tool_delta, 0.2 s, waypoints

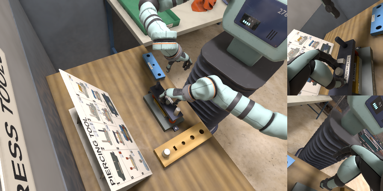R 188 551 487, 0 100 0, 96 0 29, 65, tips 13 1 104, 20 78 106, 5 78 105. L 162 636 372, -4 100 1, 96 4 -26, 30, tips 13 -15 104, 19 -56 104, 6 -60 105. Base. Camera 741, 7 85 53, 100 -9 0

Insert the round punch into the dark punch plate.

R500499500500500500499t500500500i500500500m500500500 L499499500500500500504t500497500i502487501m500500500 B500500500
